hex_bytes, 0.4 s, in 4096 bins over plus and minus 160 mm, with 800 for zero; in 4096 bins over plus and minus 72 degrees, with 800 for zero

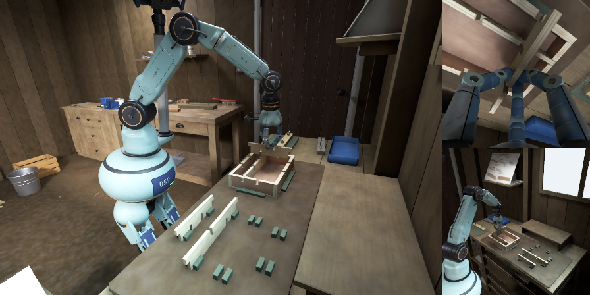R 178 328 848, 0 100 0, 49 0 87, 3, tips 0 -14 146, 6 5 144, -4 5 145. Base. Camera 451, -2 36 93, 100 5 0

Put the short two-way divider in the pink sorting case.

7FC7F48428037E180CC67800800800800800800800800800800800800
